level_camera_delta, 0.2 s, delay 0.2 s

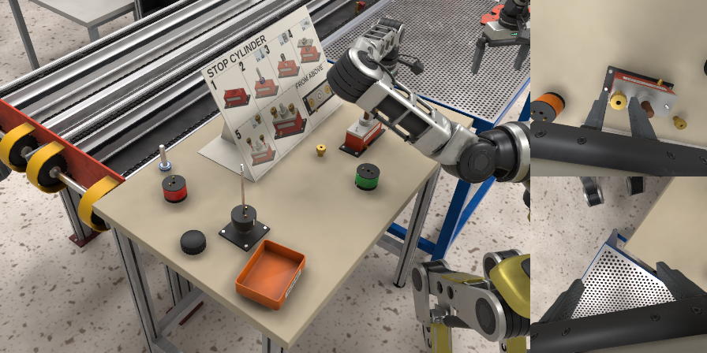R 610 732 1204, 0 100 0, -99 0 -17, 110. L 293 808 1138, 0 100 0, -58 0 -82, 32. Base. Camera 1699, 0 68 73, 100 0 0

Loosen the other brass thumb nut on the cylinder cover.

R500500500 L500500500499603500500 B500500500
